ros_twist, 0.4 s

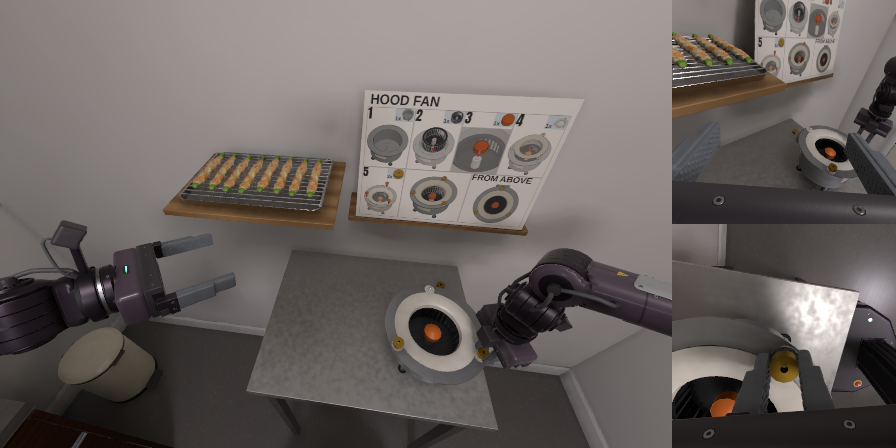R 358 -336 158, 0 0 -100, -99 -12 0, 23. L 393 192 447, 56 -79 -22, -79 -60 14, 110. Base. Head 0 44. Camera 136 -2 775, 72 0 -70, 0 -100 0

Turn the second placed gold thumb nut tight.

right_twist: {linear: {x: 0.000, y: 0.000, z: -0.002}, angular: {x: 0.00, y: 0.00, z: -2.11}}
right_gripper: {position: 0.000}
left_twist: {linear: {x: 0.000, y: 0.000, z: 0.000}, angular: {x: 0.00, y: 0.00, z: 0.00}}
left_gripper: {position: 0.110}
cmd_vel: {linear: {x: 0.000, y: 0.000}, angular: {z: 0.000}}
head: {pan: 0.00, tilt: 0.00}
